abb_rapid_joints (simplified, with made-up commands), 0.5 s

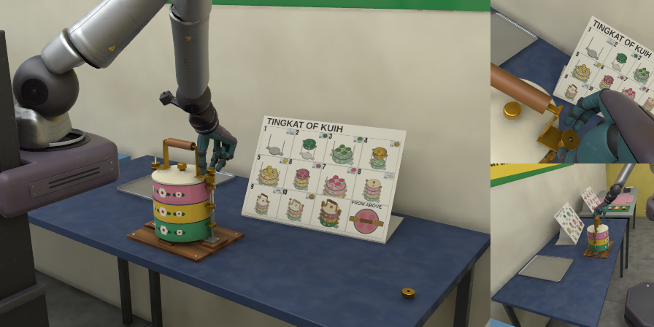R joints 57 50 47 125 27 -16 -58, 476 -30 212, -1 18 -98, 100 4 0, 30, tips 15 24 124, 24 68 125, 6 69 126, -10 41 61, -21 40 55. Torso joints 835. Base. Camera -583 -958 659, 76 58 -30, 61 -79 -1
MoveAbsJ [56.7,50.3,46.6,125.4,26.8,-15.9,-58.4], v10, fine, tool0;
g_MoveTo 29.6;
Set_thumb [15.4,24.3,124.3];
Set_index [23.9,68.3,125.3];
Set_middle [5.6,69.3,126.0];
Set_ring [-9.8,41.1,61.3];
Set_little [-21.2,39.7,55.3];
Set_torso [834.7];
Set_base [0.0,0.0,0.0];

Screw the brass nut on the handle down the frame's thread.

MoveAbsJ [55.9,56.1,44.6,105.6,4.3,31.1,-81.9], v200, fine, tool0;
g_MoveTo 29.1;
Set_thumb [15.1,24.5,124.2];
Set_index [24.0,69.2,125.3];
Set_middle [5.6,69.4,125.9];
Set_ring [-9.9,41.2,61.4];
Set_little [-21.2,39.8,56.7];
Set_base [0.1,0.0,0.0];
